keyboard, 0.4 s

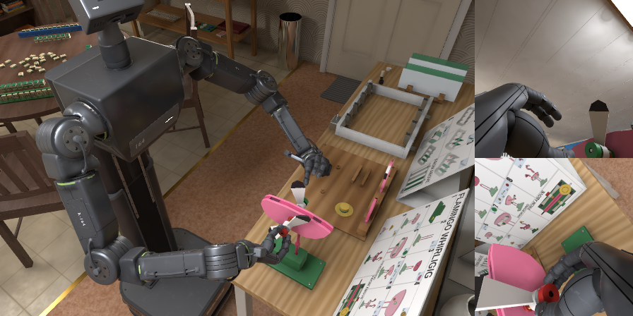R 83 763 501, 56 0 83, 42 86 -28, 22, tips 13 20 105, 19 53 106, 6 56 105, -8 36 47, -18 35 43. L 181 760 687, -33 0 -94, -43 89 15, 36, tips 13 -15 105, 20 -64 106, 5 -64 106, -8 -34 55, -18 -33 50. Base. Camera 981, -3 70 71, 100 4 0

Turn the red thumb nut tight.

R> a1 r1 w1 k24 l36 z14 thumb 0 -5 0 index 0 9 0 middle 0 6 1 ring 0 -2 6 little 0 -2 5 L> x1
